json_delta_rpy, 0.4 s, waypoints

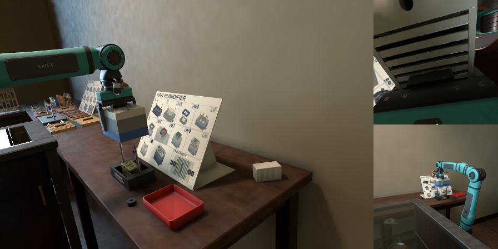R 482 68 200, 0 0 -100, -100 -9 0, 100. Camera 250 -765 407, 50 82 -27, 84 -54 -10

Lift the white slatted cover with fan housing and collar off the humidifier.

{"arm": {"position": {"x": -2.8, "y": 75.0, "z": 99.9}, "rotation": {"roll": -0.2, "pitch": 0.2, "yaw": 0.0}, "grip": 0.82}}
